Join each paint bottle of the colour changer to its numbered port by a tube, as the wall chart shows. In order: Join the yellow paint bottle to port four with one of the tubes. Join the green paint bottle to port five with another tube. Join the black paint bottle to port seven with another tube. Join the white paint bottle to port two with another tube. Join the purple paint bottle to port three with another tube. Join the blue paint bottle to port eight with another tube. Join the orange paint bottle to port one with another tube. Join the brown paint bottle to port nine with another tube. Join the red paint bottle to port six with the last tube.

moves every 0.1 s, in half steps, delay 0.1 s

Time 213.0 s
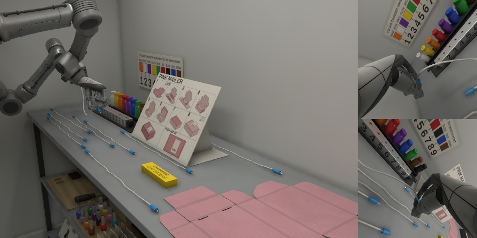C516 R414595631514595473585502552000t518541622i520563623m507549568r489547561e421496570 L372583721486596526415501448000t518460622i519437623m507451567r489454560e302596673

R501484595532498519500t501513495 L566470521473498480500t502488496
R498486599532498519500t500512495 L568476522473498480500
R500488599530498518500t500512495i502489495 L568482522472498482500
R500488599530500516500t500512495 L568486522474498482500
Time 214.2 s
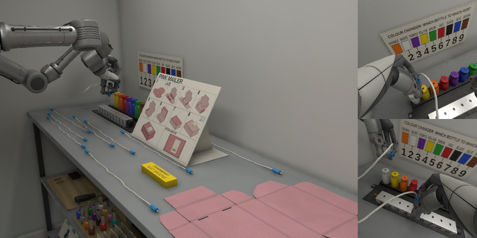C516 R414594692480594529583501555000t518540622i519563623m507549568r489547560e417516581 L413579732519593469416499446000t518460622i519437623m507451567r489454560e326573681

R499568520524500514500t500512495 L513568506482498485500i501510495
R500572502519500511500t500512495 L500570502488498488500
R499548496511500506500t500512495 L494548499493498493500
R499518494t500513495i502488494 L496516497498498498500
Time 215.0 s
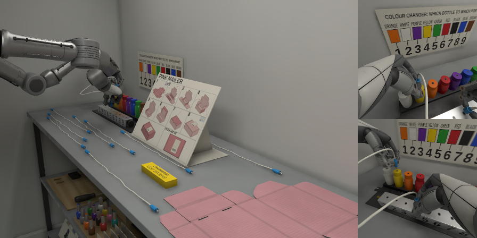C516 R414608697472586542583500556000t518540622i519563623m507549568r489547560e416532580 L417593733528586458417500445000t518461622i519437623m507451567r489454560e324576680

Rt500512495 Li501505498
Rt500512495 L498498498
Rt500513495
Rt500513495
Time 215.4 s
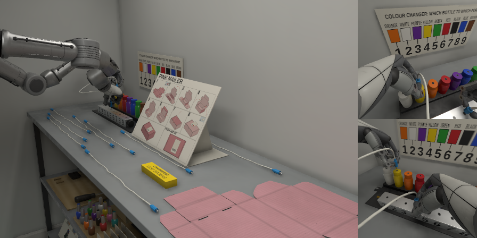C516 R414608697472586542583500556000t518540622i519563623m507549568r489547560e416532580 L417593733528586458417500445001t518461623i519436623m507451568r489454560e324576680

Rt500513495 Li501504498m500500501r500500501
Rt500513495
Rt500512495 Lr500501501
R497500495502502502500t500512495 L499498496498500500500
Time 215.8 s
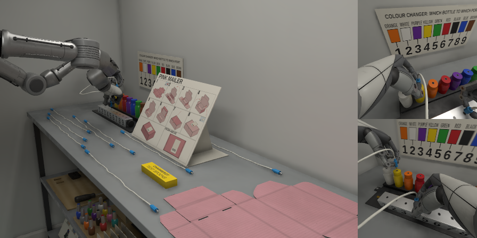C516 R414608697472586542583500556000t518540622i519563623m507549568r489547560e416532580 L417593733528586458417500445001t518461623i519436623m507451569r489454561e324576680

R497500494505502507500t499512495 L499502496496500497500
R499504494t499512495 L499506496
R499506496t499513495 L499508496
R497510495t500513495 L499508496
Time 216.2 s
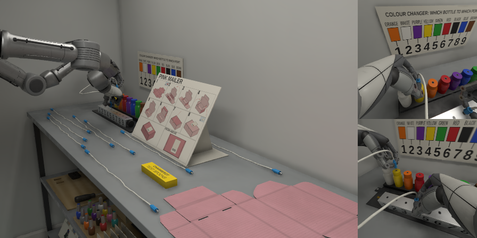C516 R414609696469584544584502555000t518540622i519563623m507549568r489547560e416533579 L416594733529585456417500445001t518461623i519436623m507451569r489454562e324577679

R497510495t500513495 L498508498
R499508496t499513495 L498506498
R498506498500500502500t499513495 Li500505498r500499500
Rt500513495 Lt502493497i501507497m500500499r500499499
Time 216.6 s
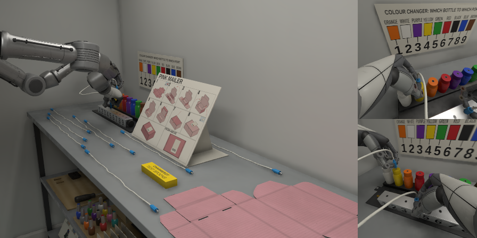C516 R414610696469584544584502555000t518540622i519563622m507549568r489547560e415535579 L416596733529585456417500445000t518461622i519436623m507451569r489454562e324577679

Rt500514494i503487494 Lt502491497i501508497
Rt500515494 Lt502489496i502510495
Rt500515494i503486493 Lt502486495i502513494
Rt500515494 Lt503484494i503515493
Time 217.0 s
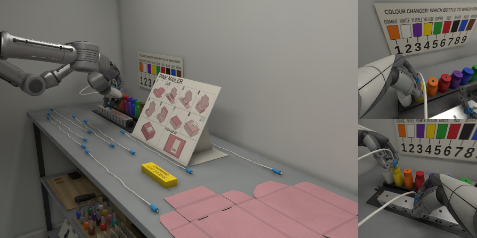C516 R414610696469584544583502555000t518541622i521563623m507549568r489547560e415535579 L416596733529585456417500445000t518460622i519437623m507451568r489453561e324577679

Rt500516494
Rt500516494
Rt500516494 Li502514493m500500499
Rt500515494 Lt502486494i501513493
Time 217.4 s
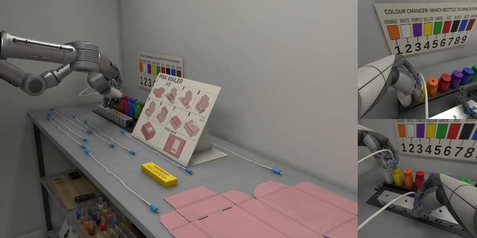C516 R414610696469584544583502555000t518541622i521563623m507549568r489547560e415535579 L416596733529585456417500445000t518460622i520437623m507451568r489453561e324577679

Rt500515494i500486493 Lt502486495i501512494
Rt500515494
Rt501522490i502480488m500500501 L501502496t503480491i504518490m500500501
R498504498t503530484i506473482 Lt505470484i506526482
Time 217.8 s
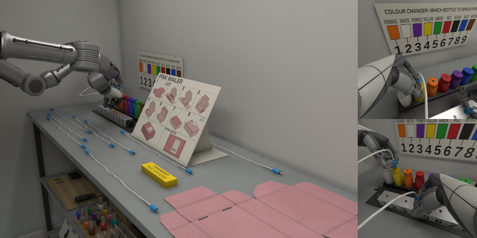C516 R414610696469584544583502555000t518541622i519563622m507549568r489547560e415535579 L416596733529585456417500445000t518460622i519437623m507451568r489453561e324577679

R498506498t503530484 L501504496t505470484i506527482
R498508498t503530484m500500499 L500506498t505469484
R498510498t503530484 L500508498t505469484
R498512498t503530484 L500510498t505469484m500500499
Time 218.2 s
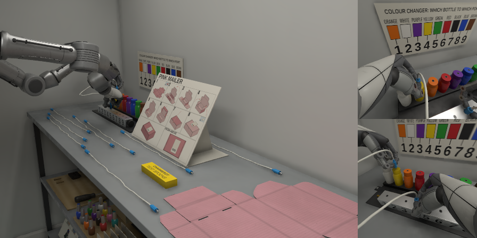C516 R414611696469584544583502555000t518541622i519563622m507549568r489547560e415535579 L416596733529585456417500445000t518460622i519437623m507451568r489453561e323577679

R498512498t503530484 L500512498t505470484
R498514498t503530484 L501514496t505470484
R498516498t503530484 L501514496t505470484
R498518498t503530484 L501516496t505470484
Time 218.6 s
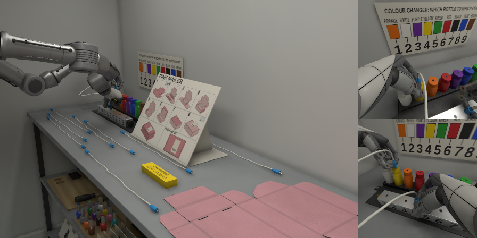C516 R414611696469584544583502555000t518540622i519563622m507549567r489547560e415536580 L416597733530585457417501445000t518460622i519437622m507451567r489453561e323577679

R498518498t503530484 L500518498t505470484
R498520498t503530484 L502520498t505470484
Rt503530484 L503518496t505470484
Rt503530484 Lt504470484
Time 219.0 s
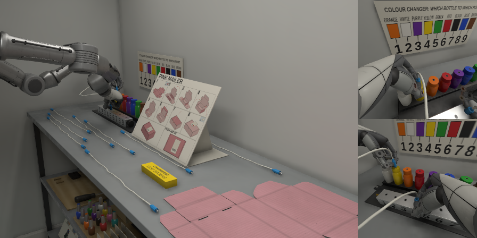C516 R414612696469584544583502555000t518540621i519563622m507549567r489547560e415537580 L416598733529585457417501445000t518460622i519438622m507451567r489453561e323577679

R498510498t503530484 L501508496t504469484
R498504498t503530484 L501502496t504470484
R498500498t503530484 L501498496t504470484
R498498498t503530484 L501494496t504470484
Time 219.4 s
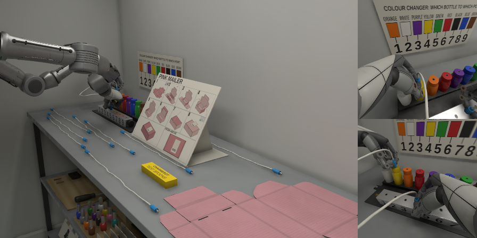C516 R414612696469584544583502555000t518540621i519563622m507549567r489547560e415536580 L416598733529585456417500445000t518460622i519438622m507451567r489453561e323577679

R498496498t503530484 L501492496t504469484
Rt503531484 Lt504469483
Rt503531484i506473482 Lt504469483
Rt503531484 Lt504469483
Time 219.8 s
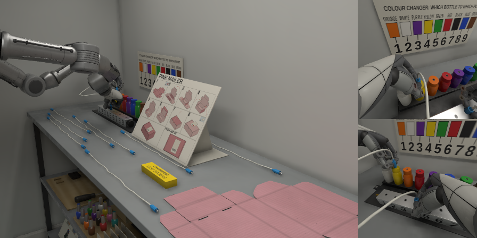C516 R414612696469584544583503555000t518540622i519563622m507549567r489547560e415536579 L416598733529585456417500445000t518460622i519438623m507451567r489453561e323578679

Rt503531484 Lt504469483
Rt503531483 Lt504469483
Rt501518492i503484491 Lt502482492i503516491
Rt500502499i500498499 Lt500498499i500502499
Rt500499500i500501500 Lt500501500i500499500
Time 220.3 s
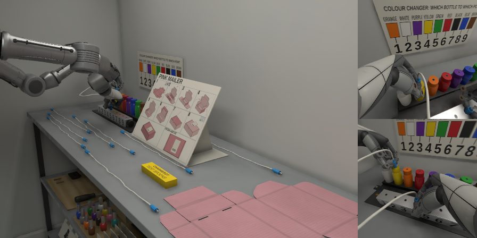C516 R414612696469584544583502555000t518540622i519563623m507549567r489547560e415536579 L416598733529585456417500445000t518460622i519437623m507451567r489453561e323578679

hold
Rt500499500i500501500 Lt500500499
Ri500501500 Lt500500499i500499500
Rt499496500i499504500 Lt499504500i499496500
Rt499493499i499506500m500499505r500498505 Lt499507500i499493500m500501505r500502505
Rt499494500i499504501m500499506r500499506 Li499495500m500501506r500503507
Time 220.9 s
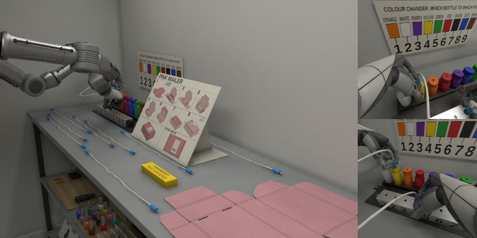C516 R414612696469584544583502555006t517536622i518567623m507549568r489547561e415536579 L417597733529585456417500445006t517464622i518433623m507452568r489454561e323578679

Rt500497500i500501501m500500506r500499506 Lt500503500i500499500m500500508r500503507
R504480488m500500507r500499505 L496490499m500500507r500501505
R517444468m500500506r500498504 L491474509m500500506r500500503
R529414454m500499505r500499503 L486460514r500500502
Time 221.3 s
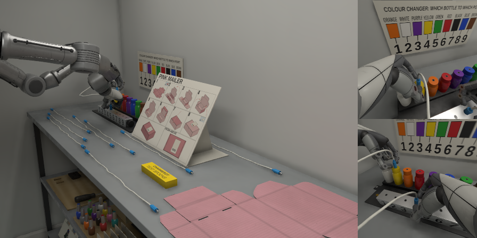C516 R415609695469584544584502555011t517531622i518570624m507547577r489544569e418532576 L416597734529585456417500445011t516469622i518430623m507453577r489457569e323577680

R530402448m500500502 L486450514502500498500
R526398455496500497500r500500501 L486442512506500499500r500500501
R521394465491500495500 L488430510512500498500
R512392471487498492500 L490420503521498497500
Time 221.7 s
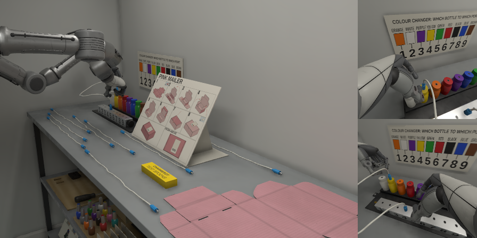C516 R421592687470585544584502554011t517531622i518570624m507547580r489544571e423522568 L414588737530586458417502444011t516469622i518430623m507453580r489457571e323575683

R506394475481498489500 L487412494529498496500
R502410460476500486500 L476420481533498497500
R502438432472500484500 L463444464535496499500
R507466406472500482500 L450470453534494503500e478546469
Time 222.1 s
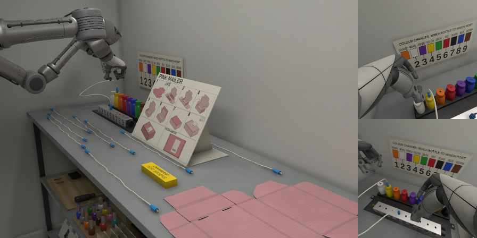C516 R423570678478592531584502554011t517531622i518570624m507547580r489544571e425501563 L410569736533592479418517445011t516469622i518430623m507453580r489457571e321578681

R509486394474498482500 L445490448532494504500
R511500391474500484500 L443502448527496506500
R511508391476500486500 L442510450525496508500
R509512392476500486500 L444516452523494509500e453544477
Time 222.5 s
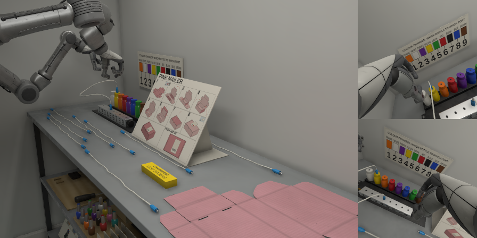C516 R426568656490598515584501554011t517531622i518570624m507547580r489544571e426492551 L398567727531595502420527446011t516469622i518430623m507453580r489457571e313589674

R509518392476500486500 L444522452523494509500e444542480
R507522394476500486500 L444526454523494509500
R507528394474500486500 L444532454523496511500
R508536398474500484500 L446538454522496515500
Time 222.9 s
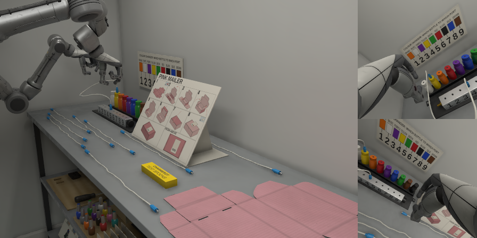C516 R428572633500600499584501554011t517531622i518570624m507547580r489544571e427488540 L386572718525595520421532447011t516469622i518430623m507453580r489457571e301598668

R510544402472500482500e500496486 L450546455524494519500
R509554408470500482500e500502500 L453556459523494523500
R506564414468500481500 L457568462520494527500
R502576426468502481500 L460578466518494531500
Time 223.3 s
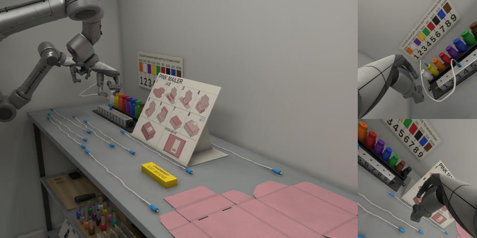C516 R431582612512597480585500553011t517531622i518570624m507547580r489544571e427488538 L375582710511592538419530450011t516469622i518430623m507453580r489457571e290605662

R502584440470502482500 L470584472517494535500
R503590450471500480500 L477590479515494536500
R502592458471500480500 L480592481513496538500
R499592464472500482500 L482592481513496538500
